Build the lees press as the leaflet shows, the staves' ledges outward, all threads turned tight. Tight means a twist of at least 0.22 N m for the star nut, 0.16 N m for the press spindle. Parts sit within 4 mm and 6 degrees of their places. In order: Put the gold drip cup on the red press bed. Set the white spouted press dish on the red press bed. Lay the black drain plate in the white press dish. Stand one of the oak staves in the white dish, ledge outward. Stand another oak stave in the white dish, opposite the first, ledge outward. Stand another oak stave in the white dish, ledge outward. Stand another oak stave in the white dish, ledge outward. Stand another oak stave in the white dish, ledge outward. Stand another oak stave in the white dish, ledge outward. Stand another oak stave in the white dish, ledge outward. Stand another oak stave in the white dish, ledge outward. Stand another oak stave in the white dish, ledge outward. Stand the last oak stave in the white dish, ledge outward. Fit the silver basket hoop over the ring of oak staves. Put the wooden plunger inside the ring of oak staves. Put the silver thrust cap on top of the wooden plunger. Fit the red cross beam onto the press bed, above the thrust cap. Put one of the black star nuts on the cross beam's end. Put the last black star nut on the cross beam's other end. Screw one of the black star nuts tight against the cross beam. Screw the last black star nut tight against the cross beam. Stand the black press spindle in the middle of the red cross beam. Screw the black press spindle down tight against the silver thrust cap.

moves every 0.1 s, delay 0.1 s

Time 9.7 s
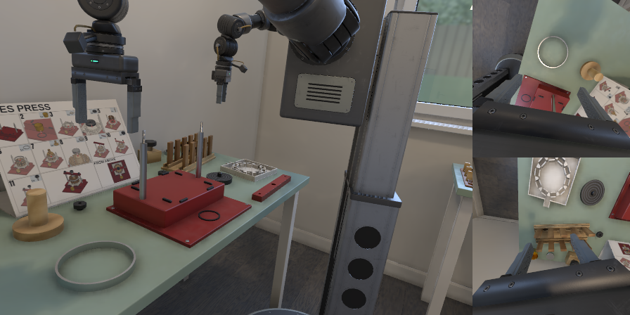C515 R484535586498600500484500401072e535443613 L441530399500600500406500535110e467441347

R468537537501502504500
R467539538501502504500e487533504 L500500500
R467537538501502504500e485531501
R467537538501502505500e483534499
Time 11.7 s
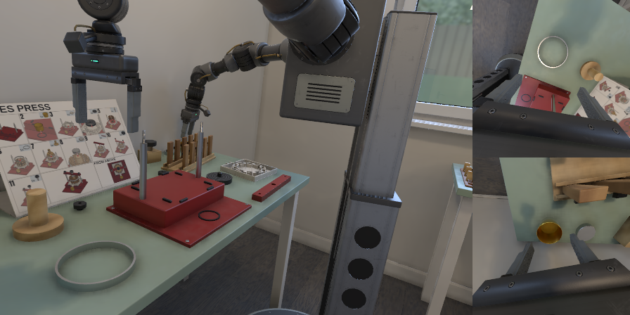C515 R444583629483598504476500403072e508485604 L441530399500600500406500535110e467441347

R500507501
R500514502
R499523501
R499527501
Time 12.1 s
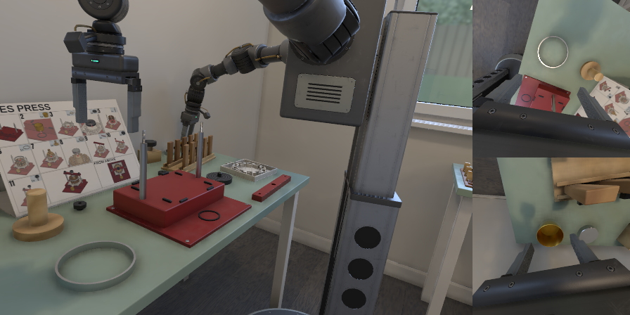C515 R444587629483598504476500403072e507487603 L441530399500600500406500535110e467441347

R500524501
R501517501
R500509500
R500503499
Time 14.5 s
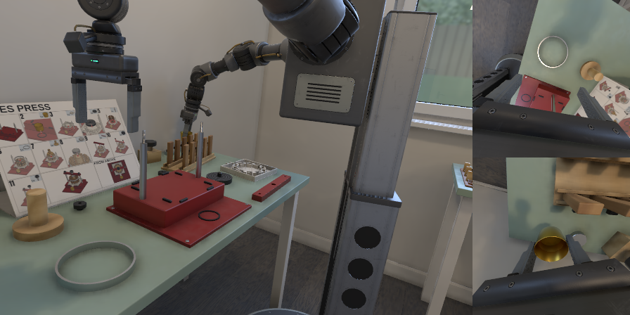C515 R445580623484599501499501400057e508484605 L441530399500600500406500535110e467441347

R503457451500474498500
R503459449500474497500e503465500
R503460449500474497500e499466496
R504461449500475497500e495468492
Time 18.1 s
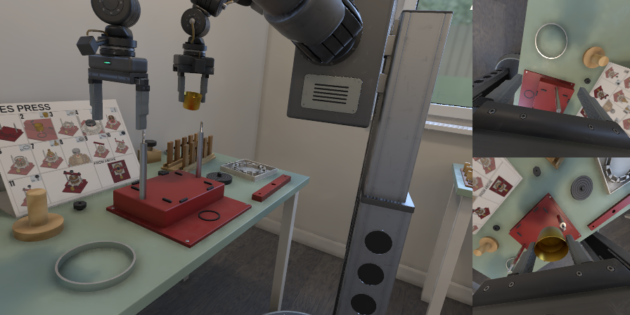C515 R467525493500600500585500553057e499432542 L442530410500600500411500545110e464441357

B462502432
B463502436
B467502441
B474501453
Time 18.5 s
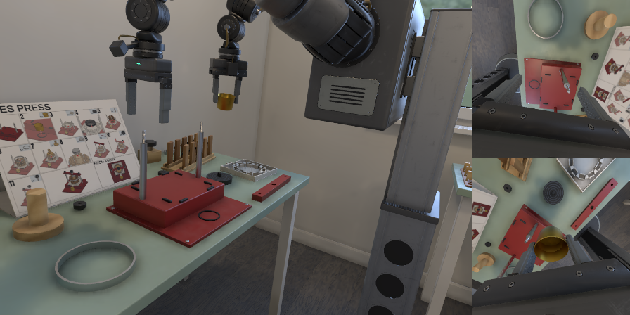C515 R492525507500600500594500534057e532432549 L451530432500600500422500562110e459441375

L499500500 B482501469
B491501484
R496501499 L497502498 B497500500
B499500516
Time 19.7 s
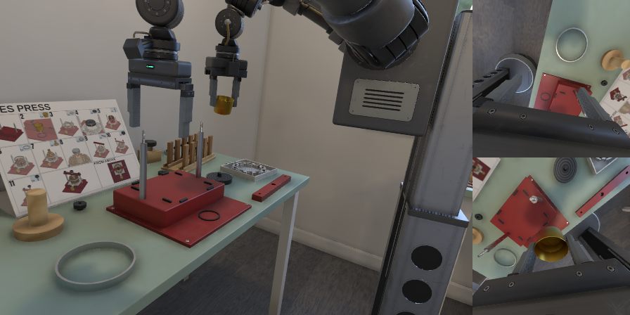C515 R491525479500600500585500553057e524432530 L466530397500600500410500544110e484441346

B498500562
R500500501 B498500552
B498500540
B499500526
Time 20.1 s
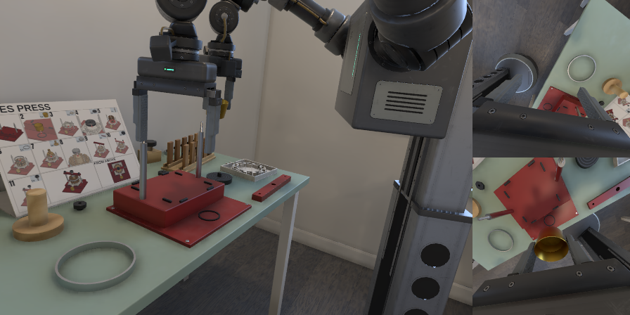C515 R488525459500600500574500567057e511432514 L478530373500600500404500528110e506441326

R500500502 L500499502 B500500512
R500500503 L499499504
L499500503
hold
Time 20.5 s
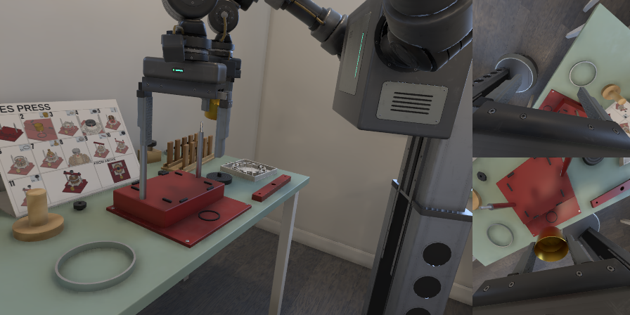C515 R488525456500600500572500570057e508432510 L481530370500600500403500524110e513441322

hold
hold
R501506500
R500514500499500499500
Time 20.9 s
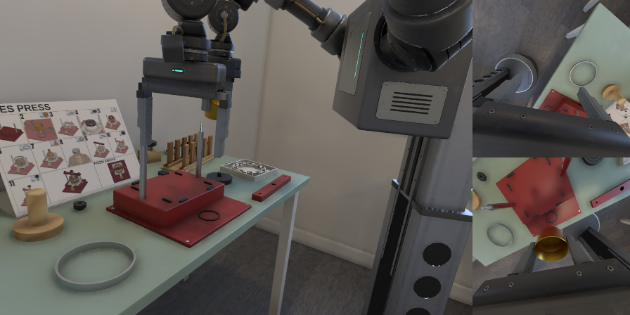C515 R488525455500600500572500570057e508432510 L481530370500600500403500524110e512441322

R501528500498500498500
R501540499497500498500
R502551498497500498500
R502556498497500497500
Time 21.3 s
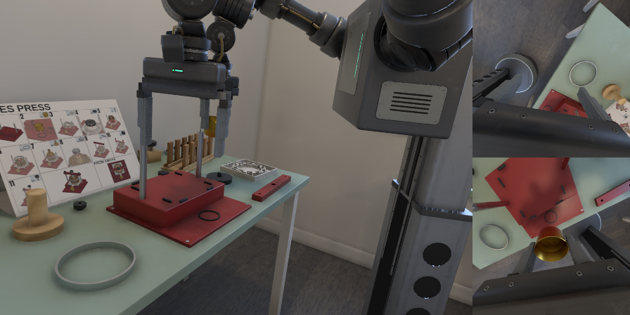C515 R488539455503600497572500570057e504440511 L481530370500600500403500524110e512441322

R503560498496499497500e488544498
R502560497496500497500
R503560497496500497500
R502558498496500497500
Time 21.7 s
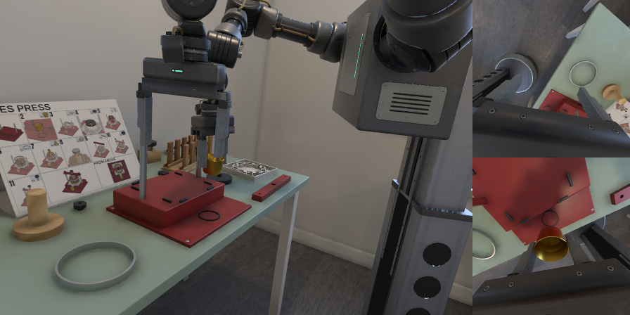C515 R489564454508599493572499570057e498459510 L481530370500600500403500524110e512441322

R502554499496500498500
R502546499497500498500
R501531500
R500519500
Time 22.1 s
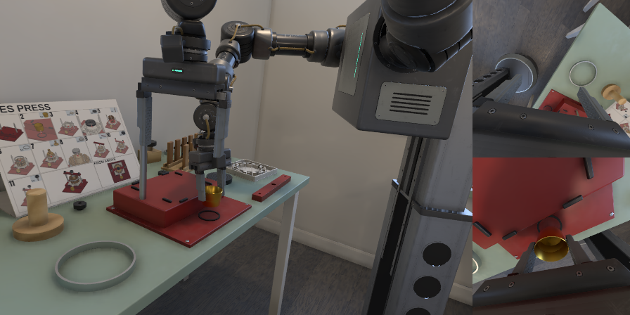C515 R490586454512599488571499570057e497479510 L481530370500600500403500524110e512441322

R500508500
hold
R501500500
hold
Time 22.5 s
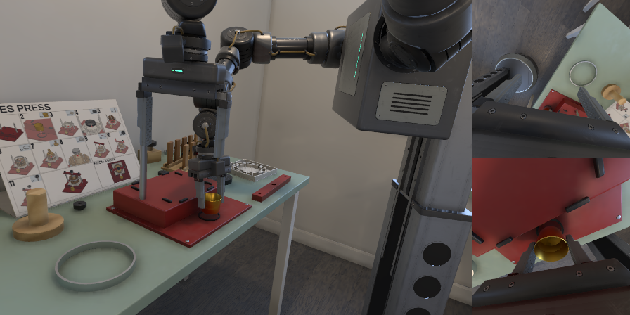C515 R490590453512599488572500570057e497483509 L481530370500600500403500524110e512441322

hold
hold
R499504501499500500500
R497509503e500504499
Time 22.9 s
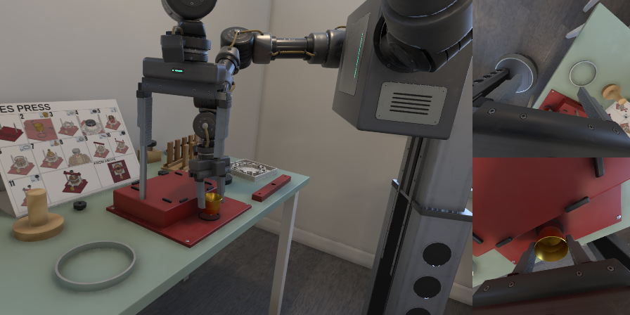C515 R490590453512599488571500570057e497483509 L481530370500600500403500524110e512441322

R498509503
R499506501
R500504499
R500503499
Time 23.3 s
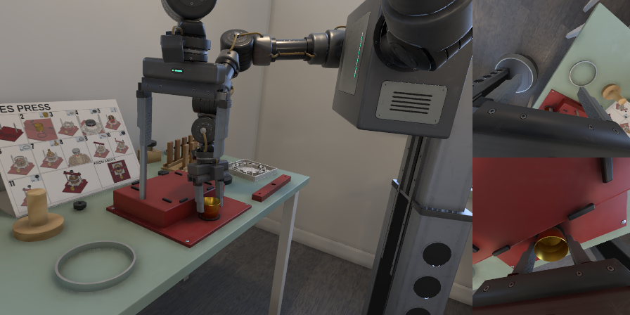C515 R489593454512598487572500570057e497485509 L481530370500600500403500524110e512441322

R500502500
hold
hold
R500501501500500500515
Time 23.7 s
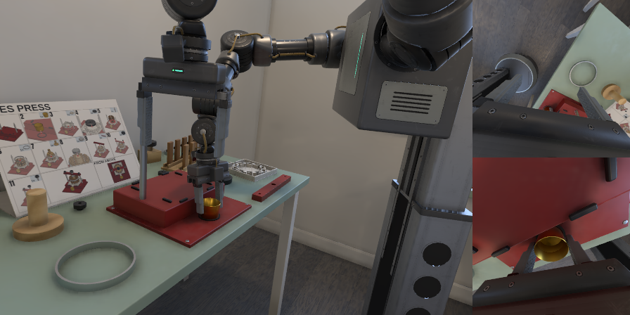C515 R489594454512598487571500570057e497486508 L481530370500600500403500524110e512441322

hold
hold
hold
hold
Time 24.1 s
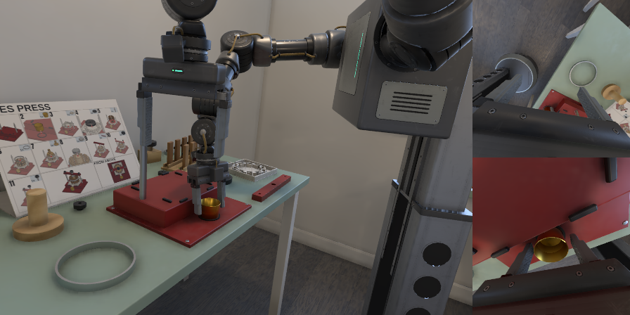C515 R489594454512598487571500570072e497486508 L481530370500600500403500524110e512441322

hold
R501496499
R500489500
R500478500
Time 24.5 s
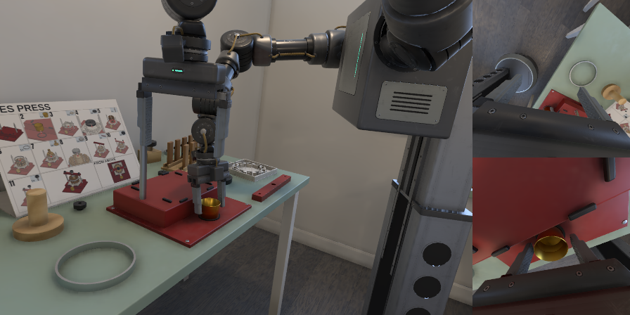C515 R489593454512598487572500570072e497486509 L481530370500600500403500524110e512441322

R500466500500501500500
R501457501500503500500
R501452503500504500500
R505456510500505499500e502465519
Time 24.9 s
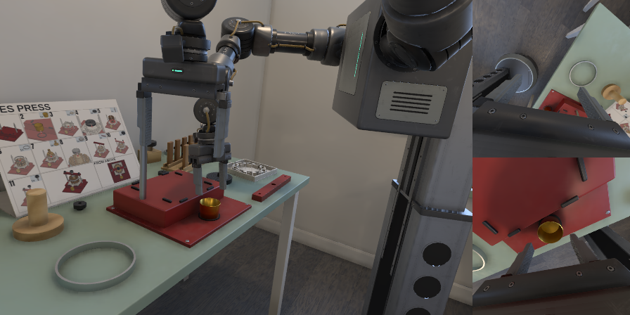C515 R489578454511598487573501568072e497476512 L481530370500600500403500524110e512441322

R510463521500507499500
R515475531500507499500
R519491539500506499500
R522504546500505500500
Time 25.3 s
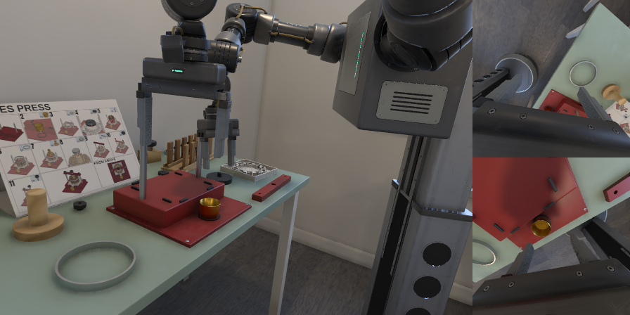C515 R494564464510598486579500561072e498464524 L481530370500600500403500524110e512441322

R525511551500505500500e512504548
R527514554500506499500e516507552
R528515556500506499500e520509554
R525515558500506500500e525511554
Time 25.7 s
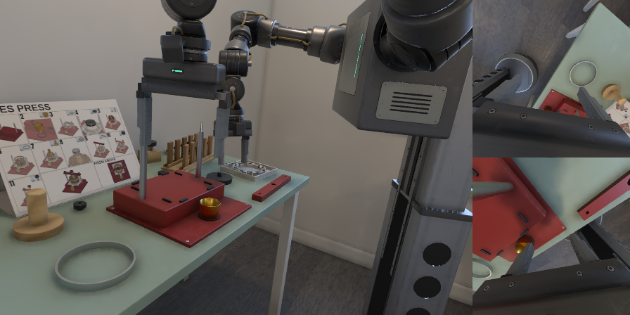C515 R504569486509598485584500554072e503465545 L481530370500600500403500524110e512441322

R521516560500506500500e533519561
R515516561500506499500e538519559
R509516563500506499500e543518554
R503516564501507500500e546519550
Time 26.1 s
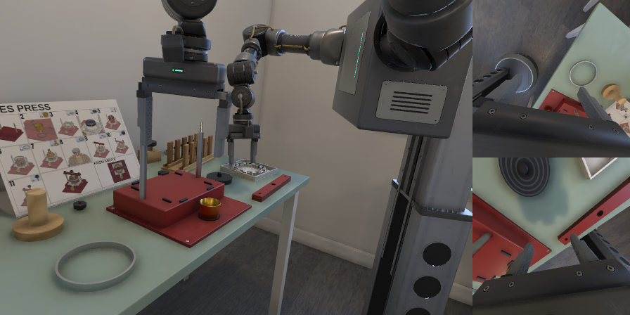C515 R511575512508598484589500546072e515472570 L481530370500600500403500524110e512441322

R498515564501507500500e545515541
R496514563500506500500e541508533
R495515562500506500500e538511527
R495515560501506500500e533511521
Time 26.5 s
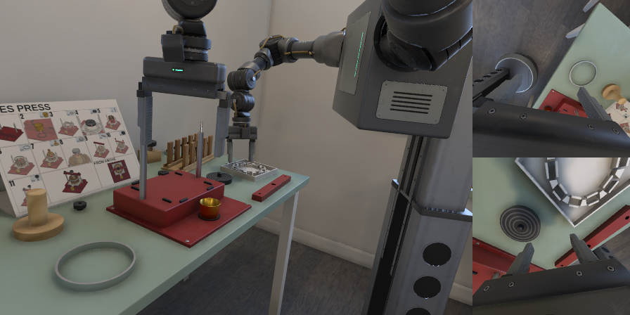C515 R509581536507598483592500538072e534478589 L481530370500600500403500524110e512441322

R496513555501505500500e526507515
R497510545500504500500e519503510
R498507530500503500500e510501505
R498504516501502501500
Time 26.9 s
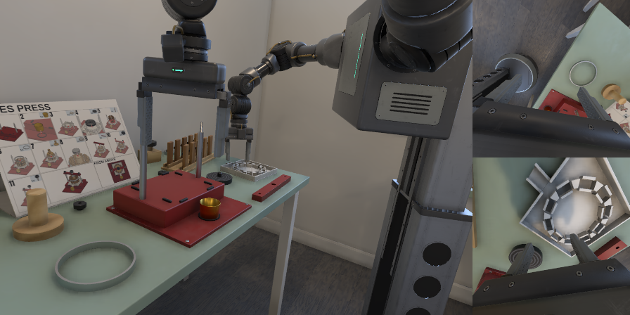C515 R507587561506598482595500531072e545481597 L481530370500600500403500524110e513441322

hold
hold
hold
hold
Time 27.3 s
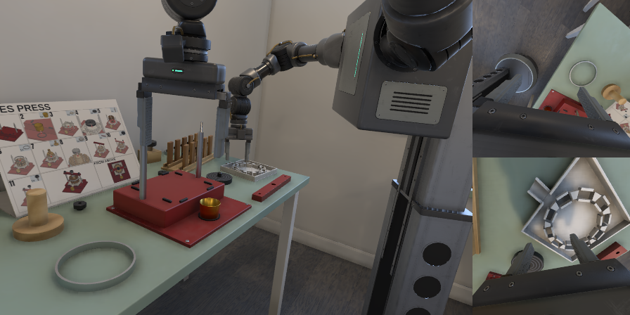C515 R507588564505598483595500530072e546481597 L481530370500600500403500524110e512441322

hold
hold
hold
hold
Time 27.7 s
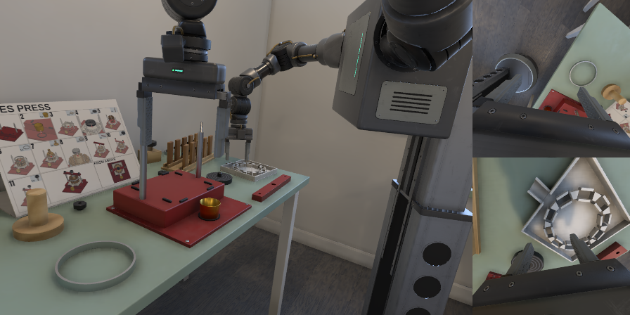C515 R507588563505598483595500530072e546481597 L481530370500600500403500524110e512441322

hold
R499500500500500500460
R499500500500500500460
R500500500500500500460
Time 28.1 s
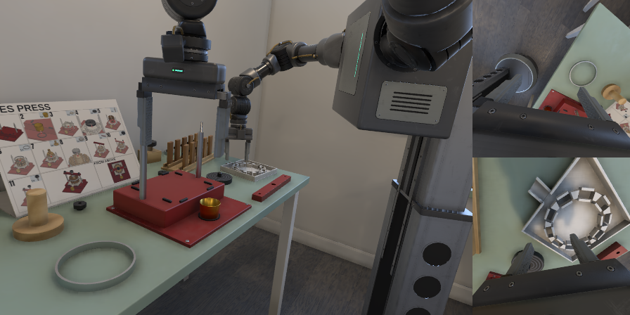C515 R506588563505598483595500530072e546481597 L481530370500600500403500524110e512441322

hold
R501499500500500500471
hold
R500500500
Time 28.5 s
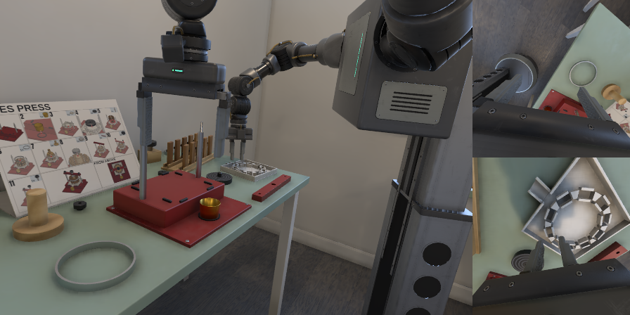C515 R507588563505598483595500530028e546481597 L481530370500600500403500524110e512441322

hold
R499503500
R499508501
R499515501
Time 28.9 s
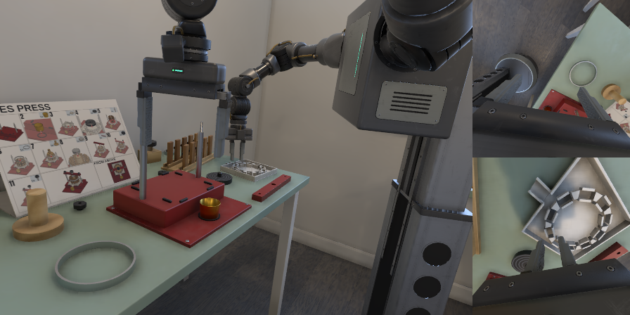C515 R506589564505598483595500530028e546481597 L481530370500600500403500524110e512441322

R499522501
R498522501
R499518501
R500511500500500500500
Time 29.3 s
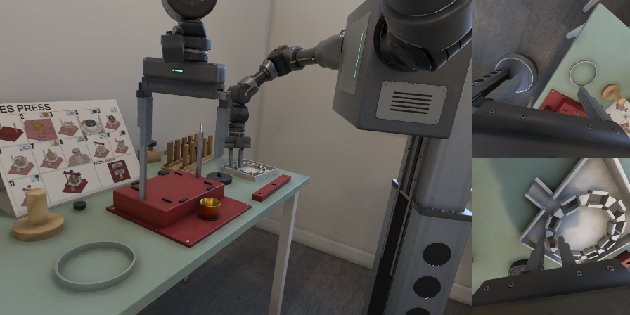C515 R506597564505598483595500530028e544486595 L481530370500600500403500524110e512441322

hold
hold
hold
R500500500
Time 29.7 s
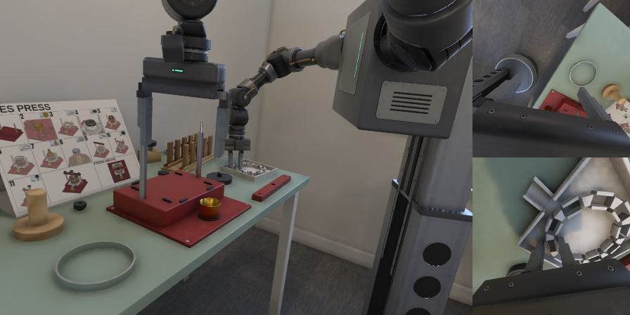C515 R506599564505598483595500530028e543488595 L481530370500600500403500524110e512441322

hold
hold
R500500500500500500472
hold
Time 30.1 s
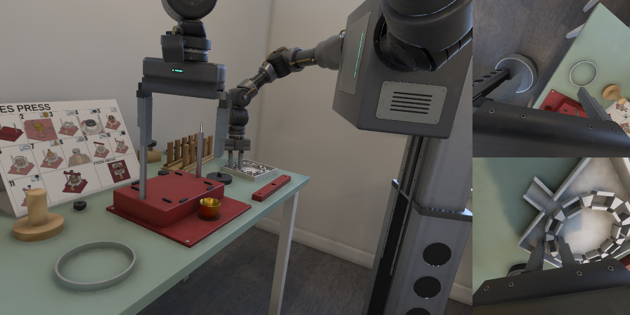C515 R506599564505598483595500530028e543488595 L481530370500600500403500524110e512441322

hold
hold
hold
hold
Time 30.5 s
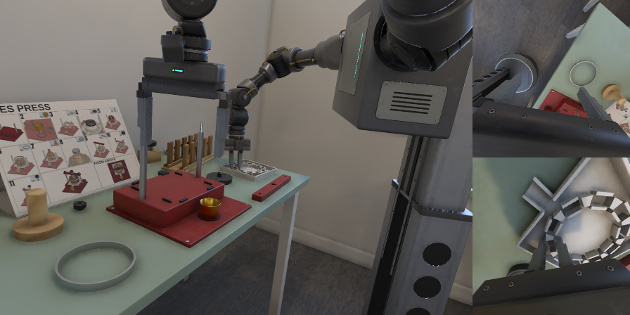C515 R506599564505598483595500530021e543488595 L481530370500600500403500524110e512441322

R500496500
R500490500
R499481497500495500500
R498474491500488499500
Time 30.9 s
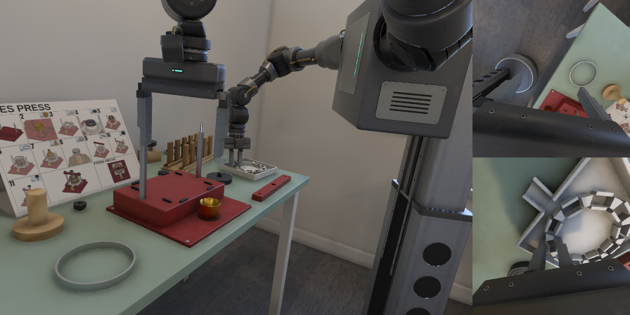C515 R506597564505598483595501530021e544487595 L481530370500600500403500524110e512441322

R496470486500482499500
R494470484500479499500e484479492 Le500500500
R493469482501475499500e480477489
R493465478501470499500e477474486
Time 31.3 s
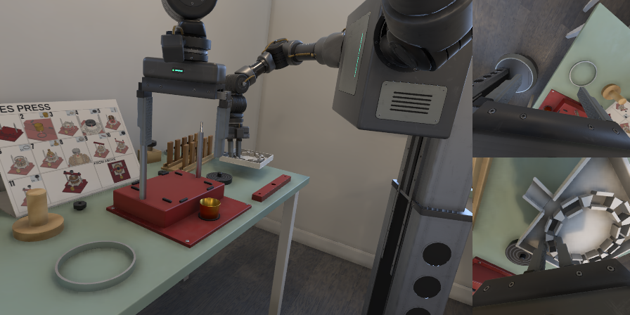C515 R504584558510598485583500555021e540480594 L481530370500600500403500524110e512441322

R492460474500465500500
R489455471500460500500
R489454470501457499500
R488452469500457499500e473462469
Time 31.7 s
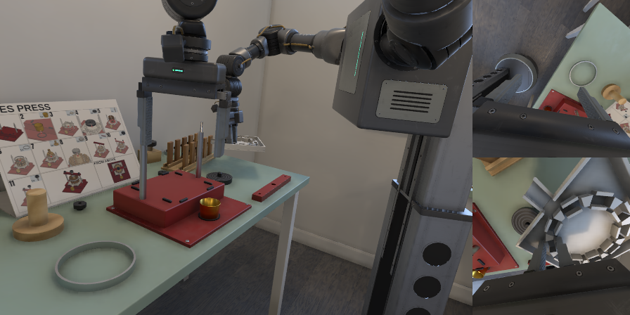C515 R500567547515599493542500591021e531468587 L481530370500600500403500524110e512440322

R488453469500458499500e476461467
R488453470501458499500e479461465
R488452470501457500500e482460463
R488454470500458500500e486462462
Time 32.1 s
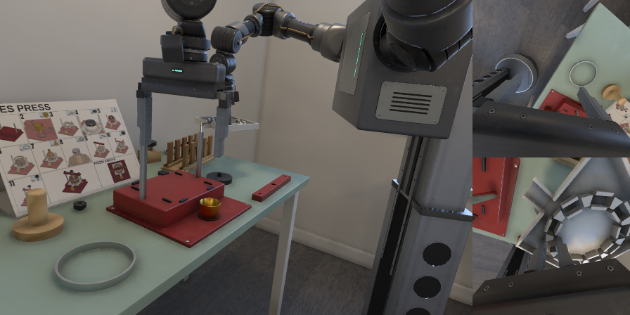C515 R495547534517598504479500598021e521452573 L481530370500600500403500524110e512441322

R485459466500457500500e487465460
R483467462500457500500e486471455
R481477457501457500500e484477451
R480489452501458500500e482486449
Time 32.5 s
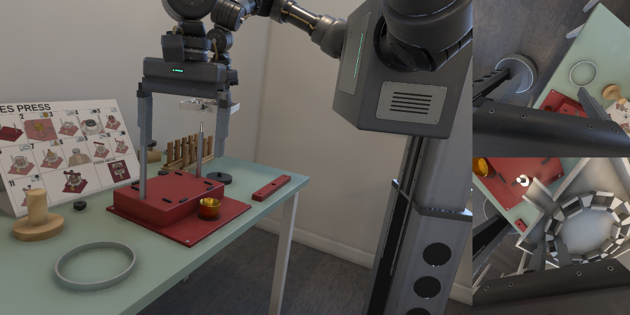C515 R489531518511599513425500566021e516437556 L481530370500600500403500524110e512441322

R479496449500458500500e483492447
R478499447500458500500e486494447
R478501448500459501500e489497449
R479504451500461501500e491500453
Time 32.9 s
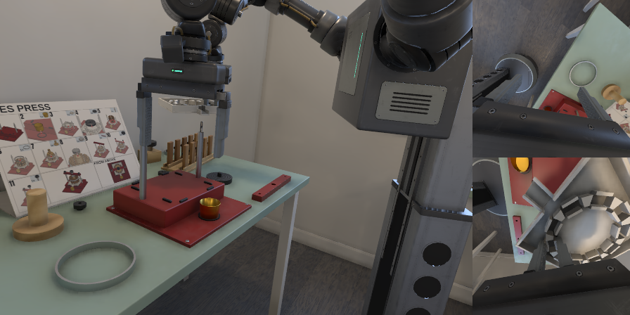C515 R480530496502598518400501508021e509433533 L481530370500600500403500524110e512441322

R483514459500467501500e491508461
R487529469500476501500e488519471
R491543482499485501500e486529481
R495550492499492501500
